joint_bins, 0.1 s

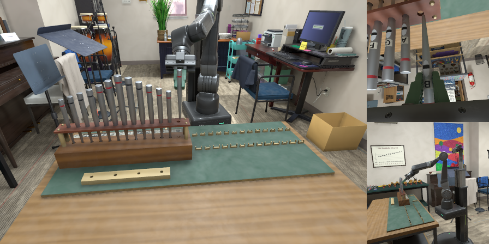R joints 29 9 92 21 30 -26, 514 -272 296, 76 -21 -61, 27 96 0, 15. Torso joints 359. Base. Camera 1214 -416 541, -85 19 -48, 22 98 0

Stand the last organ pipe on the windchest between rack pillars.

128 130 130 130 124 126 17 128 128 128 128
